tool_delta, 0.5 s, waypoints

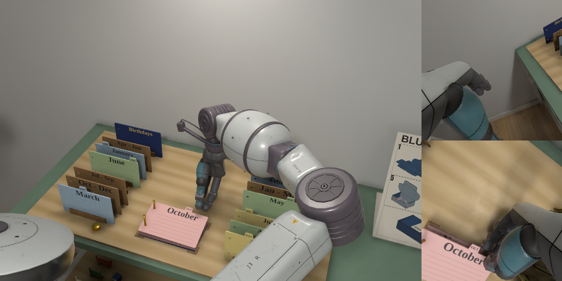R -21 921 916, -26 67 -70, 29 74 60, 9, tips 21 44 153, 33 73 154, 9 73 154. L -708 742 991, 0 100 0, -21 0 -98, 119, tips 21 13 152, 30 -130 154, 6 -130 154. Base. Camera 985, 0 61 80, 100 -1 0

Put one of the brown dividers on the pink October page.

R550409455456501497504t500498500i500502500m500502500 L499501500 B500500500
